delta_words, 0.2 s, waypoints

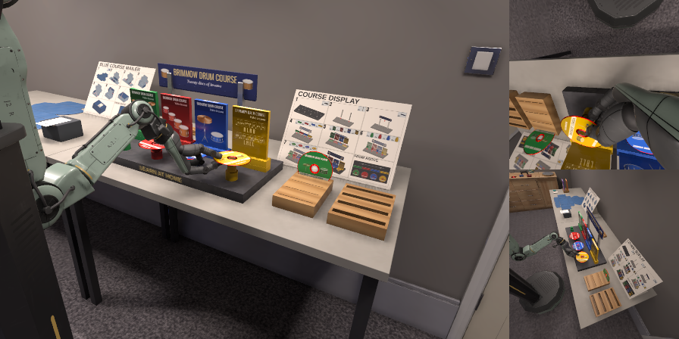R -101 386 917, 92 11 37, -10 99 -4, 0, tips 20 47 148, 31 63 149, 8 63 149, -13 52 67. Base. Camera 485, 2 41 91, 100 -4 0

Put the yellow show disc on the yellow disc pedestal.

R left 1 down 7 away 1 ccw 1t501509497i499496499m500496499r500500500 B500500500
